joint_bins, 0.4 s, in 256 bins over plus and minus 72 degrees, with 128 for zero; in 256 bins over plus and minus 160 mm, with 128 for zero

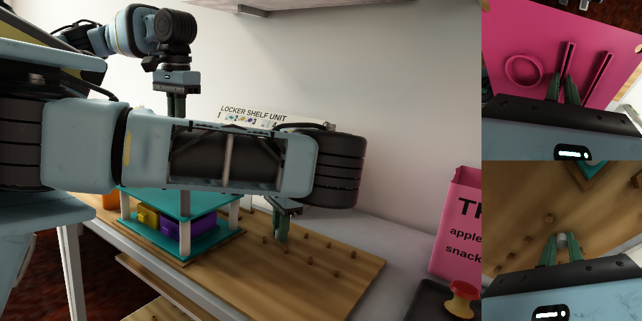R joints 108 44 -95 88 -97 79 -104, 559 -273 21, 1 -1 -100, 51 86 0, 21. L joints 135 5 -85 90 108 -96 85, 429 -51 272, 0 -1 -100, 2 100 -1, 11. Torso joints 402. Base. Camera -61 -621 417, 76 58 -29, 62 -78 5

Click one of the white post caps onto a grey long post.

131 129 128 130 130 130 128 28 128 128 128 128 128 128 128 0 128 128 128 128
